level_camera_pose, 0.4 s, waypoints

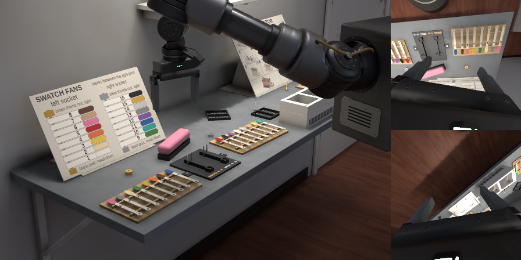R 783 465 1938, -27 96 5, -88 -22 -42, 110. L -54 504 1456, 0 100 0, -83 0 -55, 110. Base. Camera 743, 0 37 93, 100 0 0
R696616734473596505412478458110 L486626614500600500417500445110 B500500500

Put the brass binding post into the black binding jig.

R701629736456590502419461456110
